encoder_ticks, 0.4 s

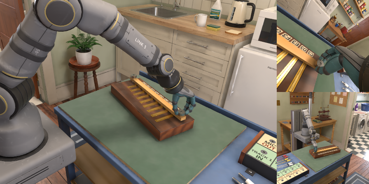R joints 50 29 27 105 -39 15 29, 518 -218 92, 0 0 -100, 91 -41 0, 22, tips 13 22 105, 20 57 105, 5 56 105. Torso joints 568. Base. Camera -71 -576 540, 63 60 -49, 71 -70 5
2620,2376,2356,3240,1607,2218,2373,22,13,22,105,20,57,105,5,56,105,568,0,0,2048

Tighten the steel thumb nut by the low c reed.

2634,2383,2369,3237,1613,2215,2357,3,16,51,92,19,44,101,5,43,99,568,0,0,2048
